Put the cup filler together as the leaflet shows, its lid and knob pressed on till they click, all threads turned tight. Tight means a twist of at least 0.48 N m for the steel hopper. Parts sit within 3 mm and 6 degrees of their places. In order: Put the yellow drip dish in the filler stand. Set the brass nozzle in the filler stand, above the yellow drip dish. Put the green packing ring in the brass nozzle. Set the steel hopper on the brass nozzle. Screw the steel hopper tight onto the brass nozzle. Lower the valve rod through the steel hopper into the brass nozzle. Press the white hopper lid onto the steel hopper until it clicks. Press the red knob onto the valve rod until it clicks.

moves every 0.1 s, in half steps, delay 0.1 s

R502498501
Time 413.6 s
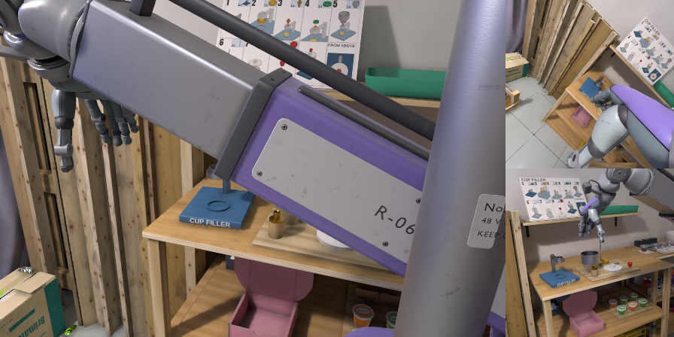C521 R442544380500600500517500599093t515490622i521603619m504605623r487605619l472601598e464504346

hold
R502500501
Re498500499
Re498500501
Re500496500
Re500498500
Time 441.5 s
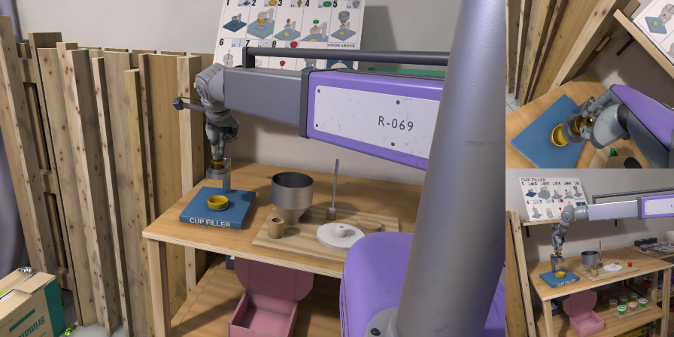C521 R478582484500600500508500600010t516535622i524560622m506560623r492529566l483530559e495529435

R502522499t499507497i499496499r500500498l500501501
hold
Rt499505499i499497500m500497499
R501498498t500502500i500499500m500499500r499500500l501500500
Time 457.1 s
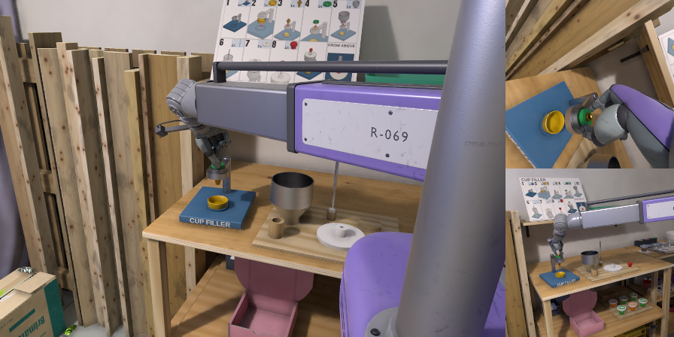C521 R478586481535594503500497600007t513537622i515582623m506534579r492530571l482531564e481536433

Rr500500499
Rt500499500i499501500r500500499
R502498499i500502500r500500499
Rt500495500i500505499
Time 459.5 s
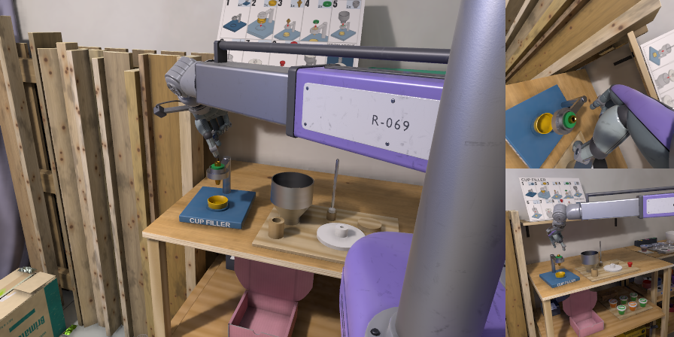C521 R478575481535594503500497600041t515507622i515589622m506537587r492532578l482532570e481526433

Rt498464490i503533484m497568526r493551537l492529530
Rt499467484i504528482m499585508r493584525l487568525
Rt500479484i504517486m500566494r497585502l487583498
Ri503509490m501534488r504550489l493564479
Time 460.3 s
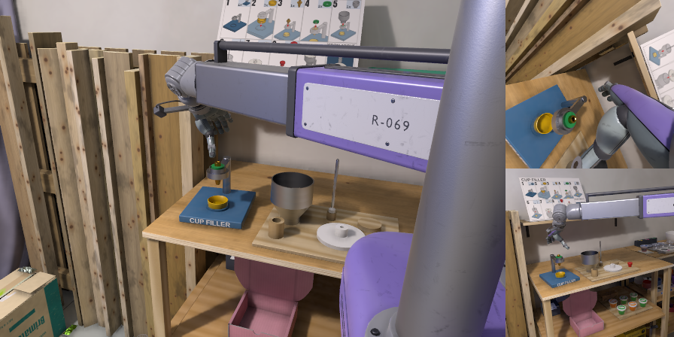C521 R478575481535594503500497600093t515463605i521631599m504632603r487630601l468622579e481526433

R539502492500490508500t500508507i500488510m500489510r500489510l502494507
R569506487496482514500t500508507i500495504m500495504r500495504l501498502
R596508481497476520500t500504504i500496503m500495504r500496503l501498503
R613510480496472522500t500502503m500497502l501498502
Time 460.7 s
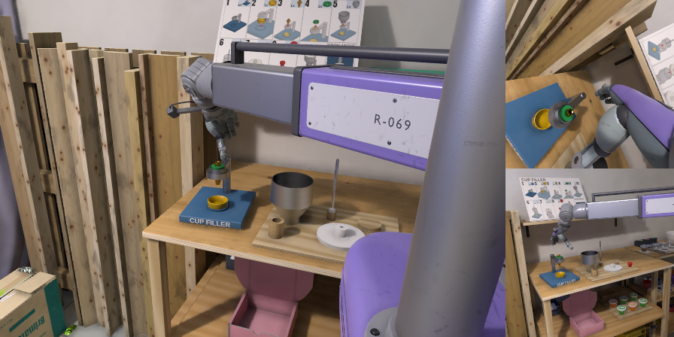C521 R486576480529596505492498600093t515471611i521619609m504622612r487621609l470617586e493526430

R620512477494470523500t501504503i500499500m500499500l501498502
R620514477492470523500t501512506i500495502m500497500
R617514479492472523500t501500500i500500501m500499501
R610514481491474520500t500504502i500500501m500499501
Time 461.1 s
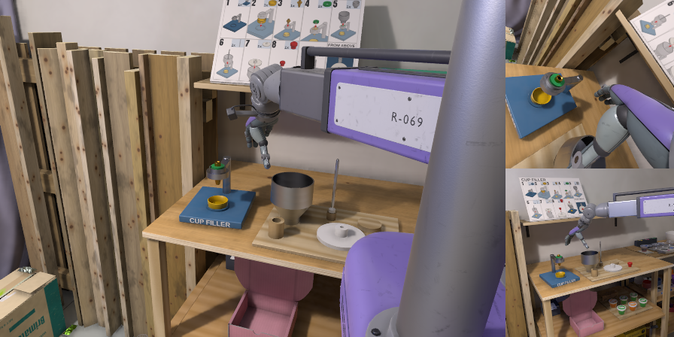C521 R512579475510599504469499595093t515479617i521616610m504619613r487620611l471614588e533528425

R588518486492478516500t500513506i500494503m500496502
R552524491496486509500t499498498i500501499m500501500
R522522495497494503500m500501500
R507512498
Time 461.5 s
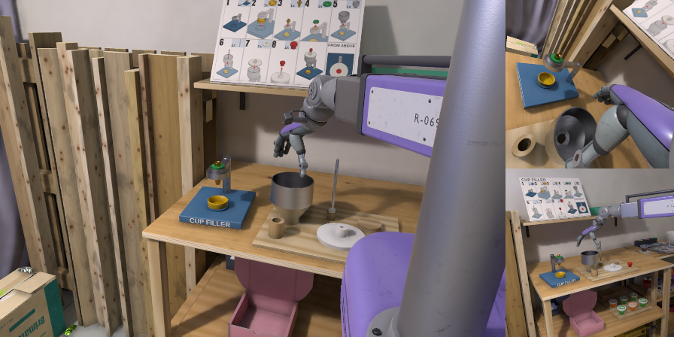C521 R526583473500600501458499591093t515485620i521613612m504617614r487620611l471614588e548531425

hold
Rt500498499
R501498498
hold
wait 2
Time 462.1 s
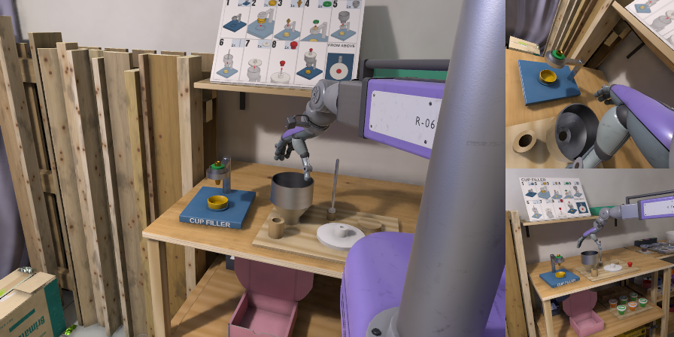C521 R527585473500600500457500590093t515477616i521617610m504619614r487620611l471614588e549532425

R502508499t500501500i500498501m500498501r500498501l500499501
R501520498t500506502m500499500l500498502
R501530498t500501500i500500501m500499501l500501500
R501534498t500503501i500501500r500497502l500498502
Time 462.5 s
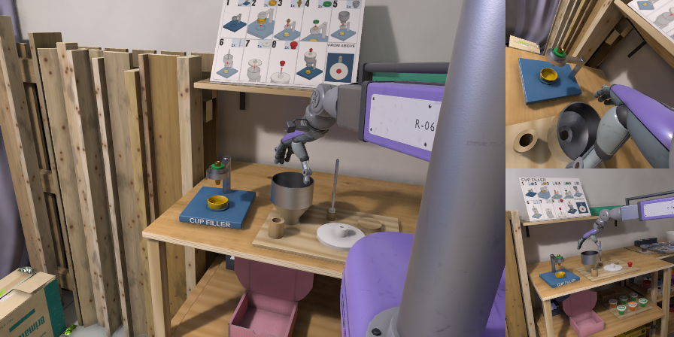C521 R526588473500600500457500590093t515480616i521616611m504618614r487618611l471613589e549534425

R502532499t500508503i500497501m500498501r500495504l500496504
R502524499t500502501i500497502m500498502r500499501l500498502
R502512499t500502501i500495503m500495503r500497502l500496503
Rt500499500m500496503r500494503l500495503
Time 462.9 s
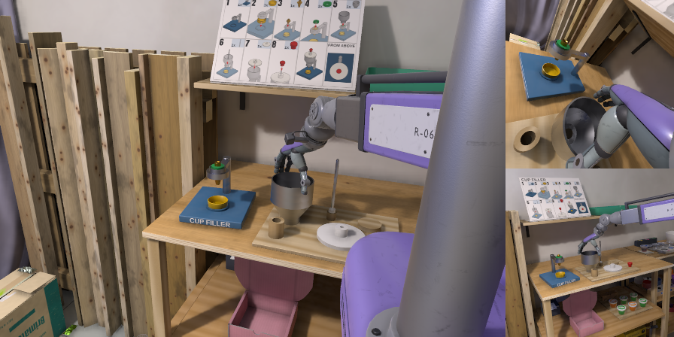C521 R526594473500600500457500590093t515484618i521614612m504616616r487615614l471611592e549539425

Ri500496503m500495503r500495503
Rt500500501i500496503m500496503r500496503l500495504
Rt500501501i500496503m500496503r500496502l500496504
Rt500502501i500494503m500495503r500495502l500496503
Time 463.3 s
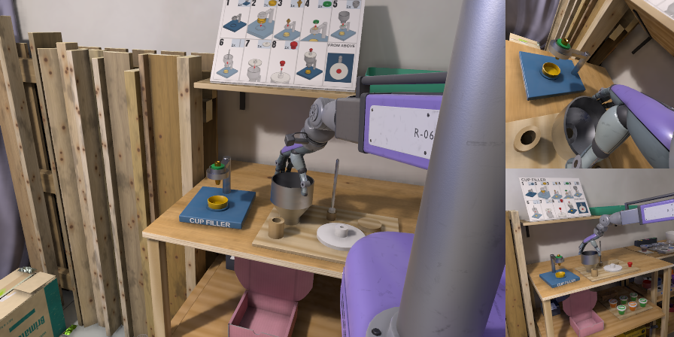C521 R526594473500600500457500590093t515484619i521609616m504610620r487610617l471605596e549540425

Rt500503501i500499500m500495502r500494502l501496503
Rt500503502m500494502r500497501l501496502
Rt500501500i500497501m500499500r500496501
Rt500510502i500493503m500497501r500498501
Rt500519503i500489504m500495501r500497501
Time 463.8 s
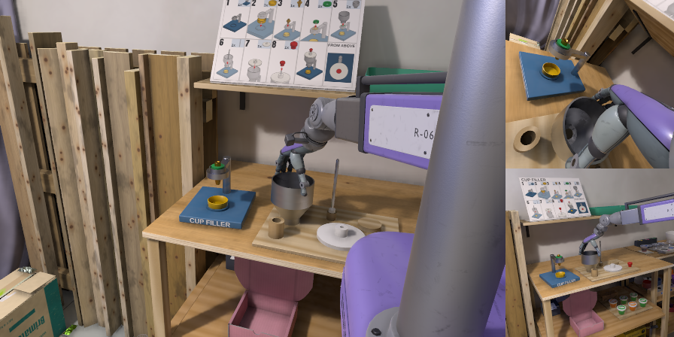C521 R526594473500600500457500590093t515485620i521607617m504606622r487605619l472599600e549540425

Rt500523503i500488503m500493501r500497501
Rt499520502m500492501r501495501
R501494498i499486504m500491501
R501484498t498518501r501494502
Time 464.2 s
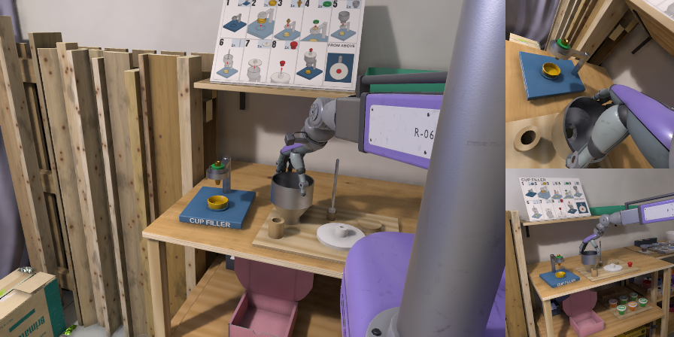C521 R526594473500600500457500590093t516490621i521607617m504607622r487605619l472599600e549540425

R494464500501496502500t497518501
R483440504501490502500
R467422508500480500500
R454412509500472500500t496518501m501490502
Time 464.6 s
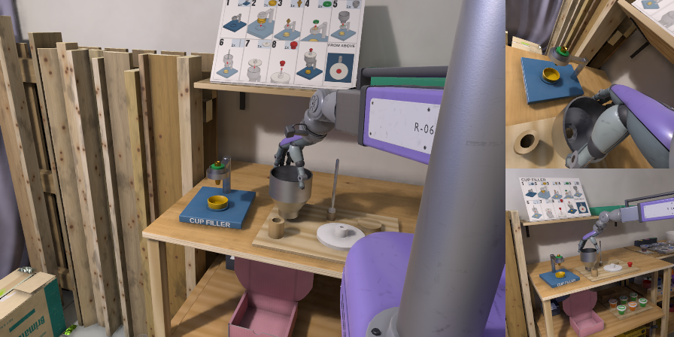C521 R525588473500600500454500589093t517490621i521607617m504607622r487605619l472599600e548535426

R446408511500468500500
R441410512500466500500
R437420513500464500500t495518501
R437432513499462502500
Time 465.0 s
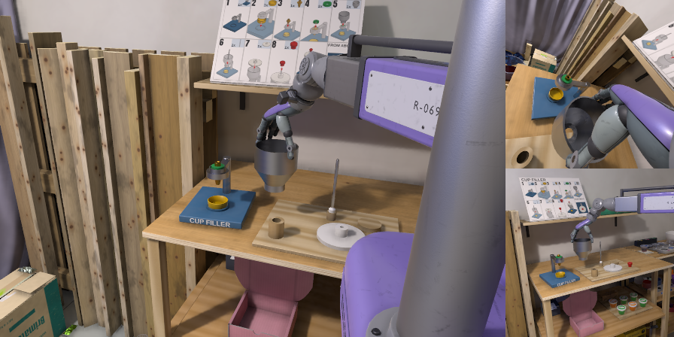C521 R512568476501600500434500575093t516489621i521607617m504607622r487605619l472599600e540517435

R439446513499462502500
R439456513501464502500
R437466513501464502500
R437472513500462500500
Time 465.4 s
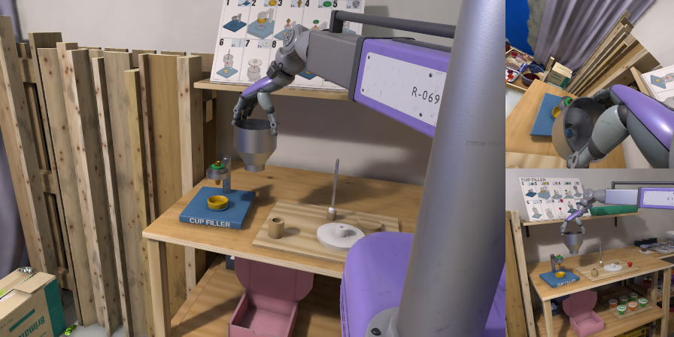C521 R499558479500600500416500554093t515489621i521607617m504607622r487605619l472599600e532509444

R439478513500462500500
R437480513499464502500
R439482511499466502500
R446486511500468500500
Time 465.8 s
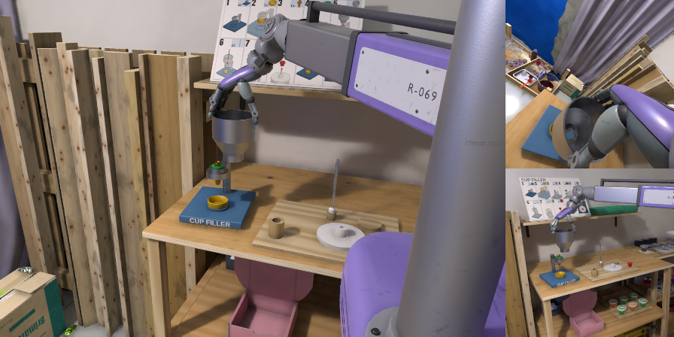C521 R487554482500600500406500533093t515489621i521607617m504607622r487605619l472599600e524507452

R461496506500476500500t497517501r502494502
R483510502
R498514499
hold
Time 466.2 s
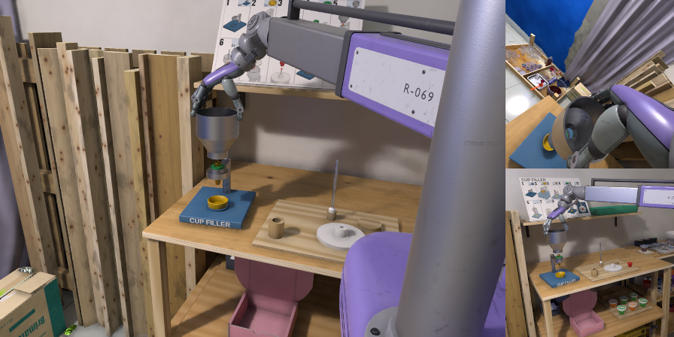C521 R478554483500600500401500517093t515489621i521607617m504607622r487606619l472599600e517506459

hold
R503496497
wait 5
Rt498516501
hold
hold
hold
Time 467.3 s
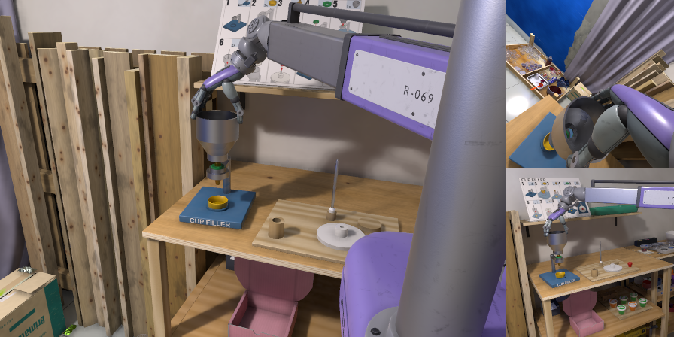C521 R478556483500600500401500517093t515489621i521607617m504607622r488606619l472599600e517507459

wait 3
R501500496
R502506494
R502512494
R501514496501500498500
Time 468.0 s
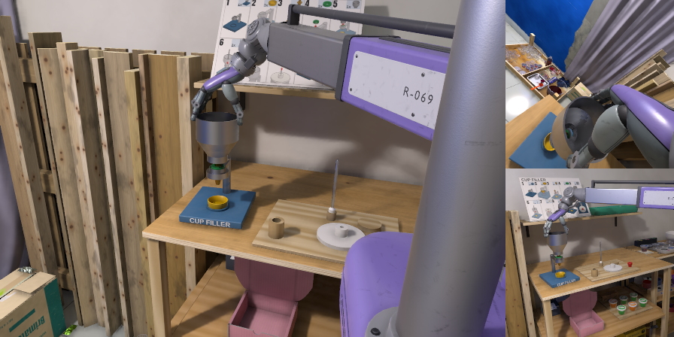C521 R478557483500600500401500517093t515489621i521607617m504607622r488606619l472599600e517508459

R501514498
R501512498
R502510499
R502508499t497515501i498486504m501489502
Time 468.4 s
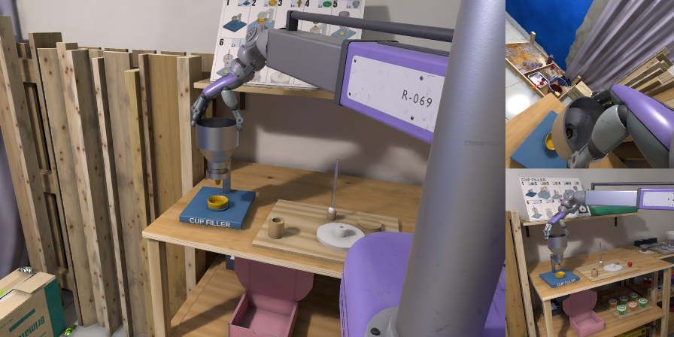C521 R478561483501600500401501517093t515489621i521607617m504607622r488606619l472599600e516511459

hold
hold
R501500498500514500500t497513501
R501500498500530500500
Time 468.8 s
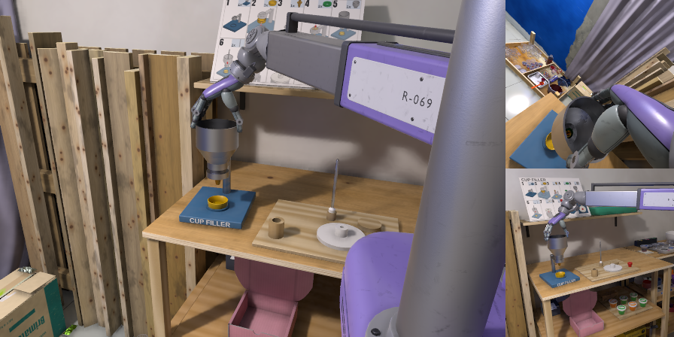C521 R478561483501600500402501518093t515489621i521607617m505607622r488605619l472599600e516512459

R501500498500548500500t497512501i498487504m500490502
R500502500500568500500
R500502500498592499500m500491501
R500502500498612499500i498487503
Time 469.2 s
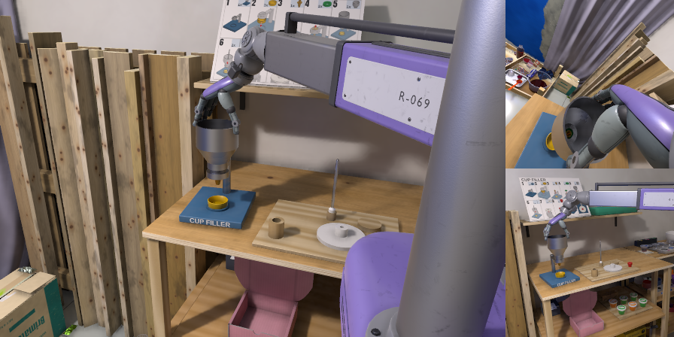C521 R478562483501600499416501554093t515489621i521607618m505607622r488605619l472599600e515512451

R499502502500622500500
R499502502500624500500t498511501
R501502502501626498500
R501502502501626498500
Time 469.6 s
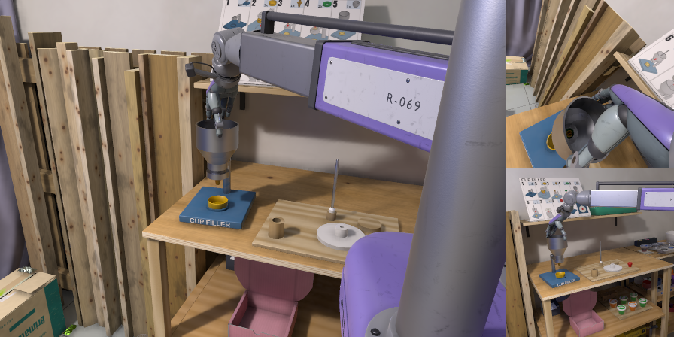C521 R477562484499600498486502599093t515489621i521607617m504607622r488606619l472599600e502513438

R504502501501626498500
R504502501498626499500t499508501i499491503m500493502r501495501
R506502502498628499500t499503500i500497501m500498500r500499500
R506502500498618500500t499500500i500501500m500501500r500501500
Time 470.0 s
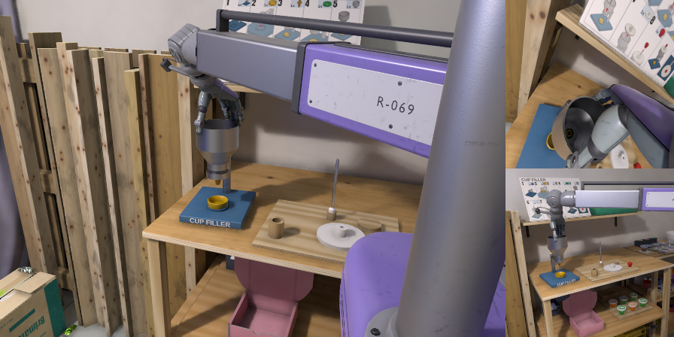C521 R478562485498600500568502573093t516489621i521607617m505607622r488605619l472599600e481512441

R504502499498574499500t499499499m500501499l500501499
R502500499498530499500i499500499r500501500l500502499
Rt500499499i499500499m500501499r500501500
Rt501497498i499502498m500503498r500504498l500504498
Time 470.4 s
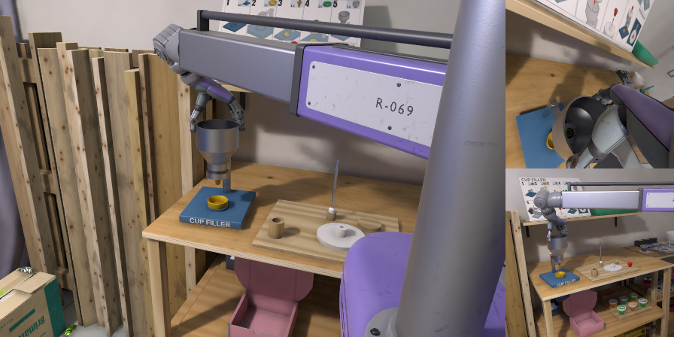C521 R478562485498600500593502537093t514487620i522609616m505608621r488608619l472600599e471513452

Rt500493496i499507495m500507496r500507495l500508495
R501498498500496500500t498492496i500508494m500507495r500510493l500509494
R499498496501456498500t497495498i500504497r500506495l500507494
R496498493501410498500t501498499m499502498l500505496
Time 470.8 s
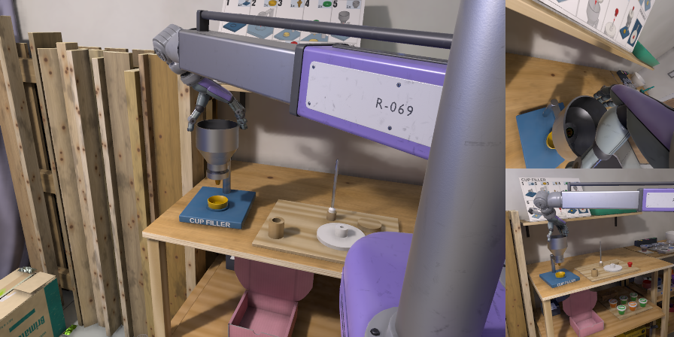C521 R478562486498600500591501541093t514479616i521616611m505615617r488616613l472608594e471513452

R496496491502382499500
R500496492502376501500i500499501
R502496492502374501500
R504496493502376501500
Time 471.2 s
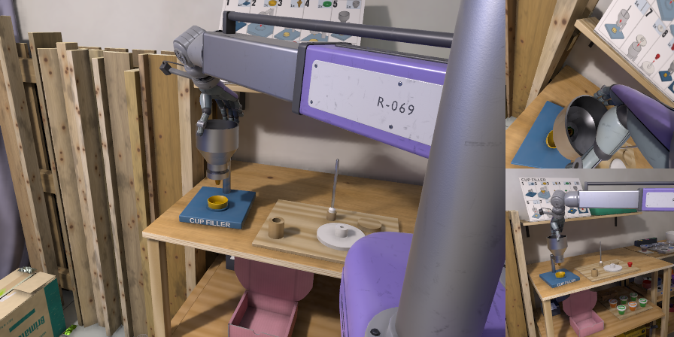C521 R477562484500600499533501594093t515478616i521615612m504616616r488617612l472612591e484513438

R504496493501376502500
R505496495501376502500
R507496498501376502500
R509496498501376504500t500502501i500499501m500500501r500499501l500499501
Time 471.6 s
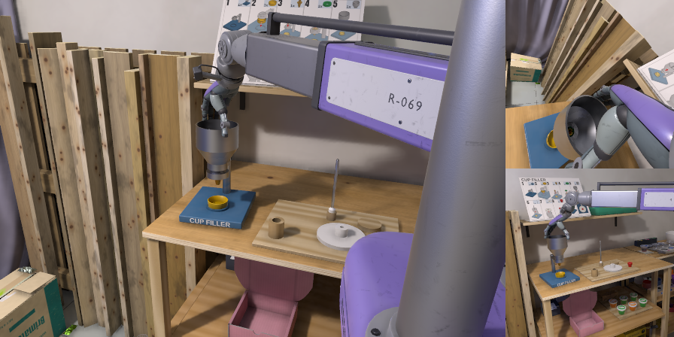C521 R477562483502600499448502585093t515478616i521615612m504616616r488617612l472612591e505513439

R509496498501376504500t500505502i500496503m500496503r500496503l500496504
R506496500501382504500t500508504i500492505m500493505r500492505l500493506
R504496501499420504500t500511505i500490506m500490506r500490506l500491507
R502496501499470502500i500489505m500489504r500489505l500491506
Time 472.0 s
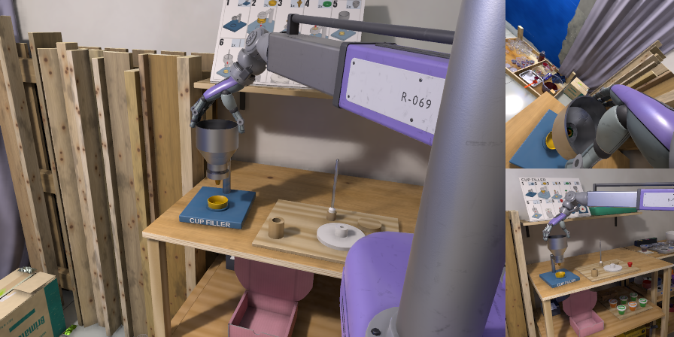C521 R478562483500600501402500519093t515484619i521610615m504612619r488612616l472607595e517513456

R503498497498538499500t500504502i500498501m500494502l500495503
R501500496498590499500t499499498i500495501m500501499r500497501
R501500498500618500500t501507500i500492502m500499499r500498501
R499500498502626501500t502512502i500488504m500496501r500497501
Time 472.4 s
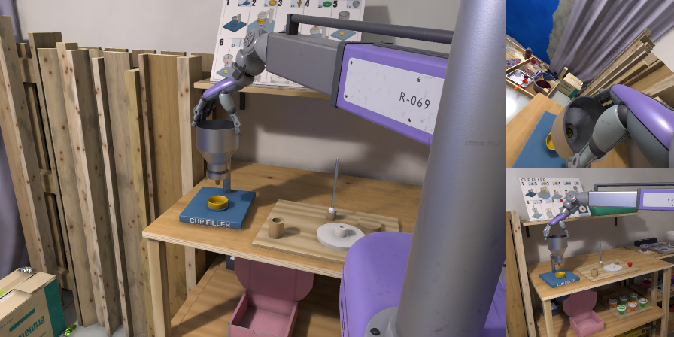C521 R478562483500600499420501560093t514487620i522609616m504609621r488606619l472600599e514513447

R498498499502624501500m500495501
R498498499502624501500t501512502i499486505m500492502r500497501l500499501
R498500501500626500500m500491502r500495502
R499500502502626499500
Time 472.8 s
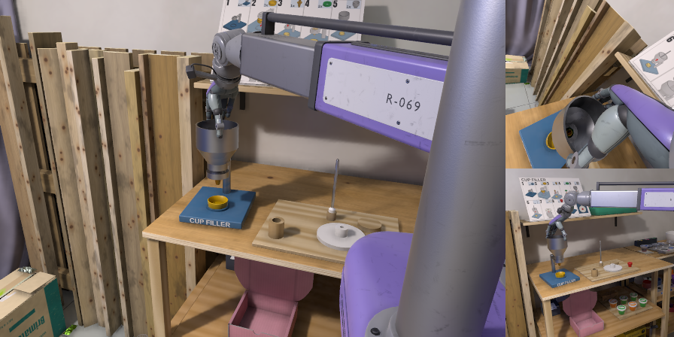C521 R477562484499600499484501599093t516490621i522610616m504609621r487606619l472600600e503513437

R500500502502624499500t500510501i499484505r501497501
R501500502500624498500t498509501i499488504m500494502r501496501
R501500502500626498500t499503501i500496502m500498501r500499500
R502500500500622498500t499500500i500501500m500501500r500501500
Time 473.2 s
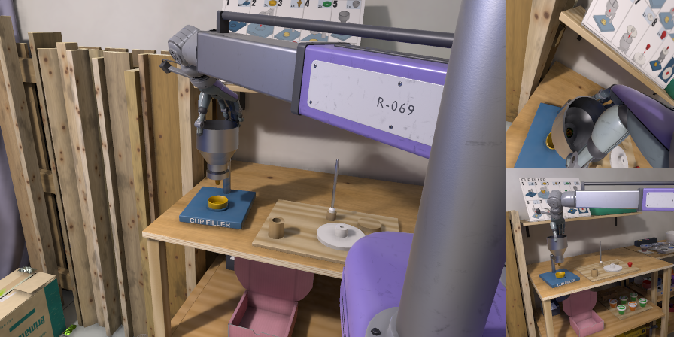C521 R478562485499600500566501575093t516489621i522609617m504608621r488605619l472599600e481513440

R500500500501580498500t500500499i500501499m500501499l500501500
R501500498499534498500t500499499r500501500l500501499
R501498496498508499500t501499499i500500499m500500499r500501499l500502499
Rt501497498i500502498m500502498r500505497l500503499
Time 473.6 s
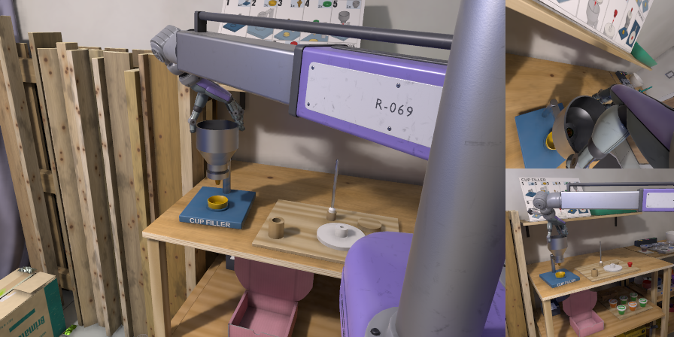C521 R478562485500600500593500537093t516488620i522612615m504610620r487609618l472600599e470513452

R501498498t500493496i499507494m500506495r500507495l500507495
R501498498500498500500t497492497i499508493m500508494r500507495l501507495
R501498498502460501500i499502497m500505497r500505496l500510493
R499498496502414501500t500497499i500498501m500501500l500506495
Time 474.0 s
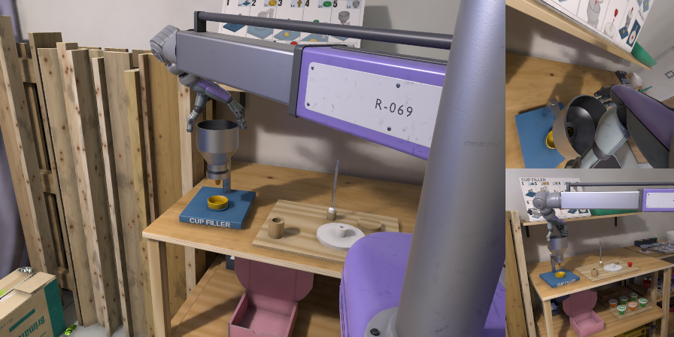C521 R477563485500600500592500540093t515481617i521619610m504617615r487615613l472607595e470513452

R500496494500384500500i500496502
R502496494500376500500
R502496492502374501500l500501499
R504498493503376503500
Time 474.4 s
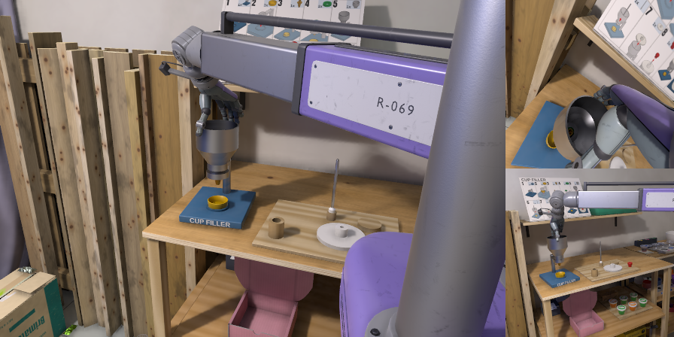C521 R477563484500600499535501594093t515479616i521615612m504617616r487617612l472612591e484513439

R506498493501374502500
R507496496501378502500
R507496496501376502500
R507496498501376502500t500501500m500499501
